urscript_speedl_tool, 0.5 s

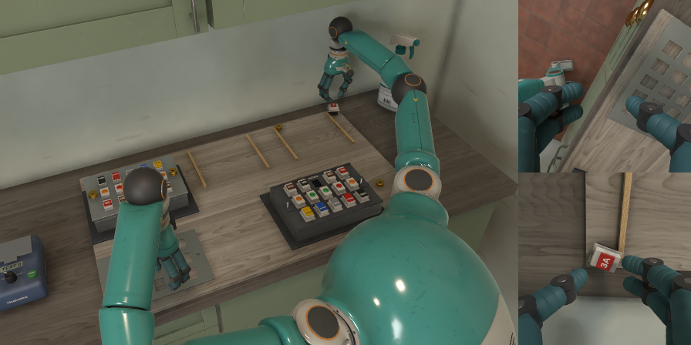R 225 883 1382, -1 100 0, -88 -1 -48, 33, tips 0 -25 145, 12 24 147, -12 26 147. L -212 788 594, -1 100 0, -75 -1 66, 41, tips 0 29 146, 12 -28 147, -12 -29 146. Base. Camera 1880, -2 66 75, 100 3 0

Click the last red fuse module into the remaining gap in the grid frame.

speedl(in_tool([0.001, 0.002, 0.009, 0.00, 0.01, -1.59]), a=5) # right
rq_move(193) # right
set_thumb([0.000, -0.001, 0.000]) # right
set_index([0.000, -0.001, 0.000]) # right
set_middle([0.000, -0.002, -0.001]) # right
speedl(in_tool([0.000, 0.000, 0.000, 0.00, 0.00, 0.00]), a=5) # left
rq_move(173) # left
set_thumb([0.000, 0.000, 0.000]) # left
set_index([0.000, 0.000, 0.000]) # left
set_middle([0.000, 0.000, 0.000]) # left
set_base([0.000, 0.000, 0.000])
